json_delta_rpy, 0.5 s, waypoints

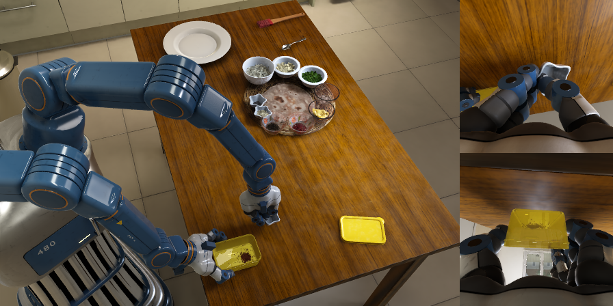R 465 272 785, 34 63 -69, -88 47 0, 71, tips 0 -47 116, 15 46 118, -15 48 118. L 463 429 810, 15 1 -99, 56 82 9, 0, tips 0 8 116, 15 -5 118, -15 -6 119. Camera 814 -61 1851, -43 44 -79, 71 70 1

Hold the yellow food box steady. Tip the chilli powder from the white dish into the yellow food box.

{"right": {"position": {"x": -0.1, "y": 0.0, "z": -0.1}, "grip": 0.76, "thumb": {"thumb_x": 0.0, "thumb_y": -10.6, "thumb_z": 0.0}, "index": {"index_x": 0.0, "index_y": 9.3, "index_z": 0.0}, "middle": {"middle_x": 0.0, "middle_y": 9.0, "middle_z": 0.0}}, "left": {"position": {"x": 0.1, "y": -0.2, "z": -26.5}, "rotation": {"roll": 8.7, "pitch": 2.4, "yaw": -0.5}, "thumb": {"thumb_x": 0.0, "thumb_y": -11.0, "thumb_z": -7.0}, "index": {"index_x": -6.0, "index_y": 9.0, "index_z": -5.0}, "middle": {"middle_x": 5.0, "middle_y": 11.0, "middle_z": -6.0}}}
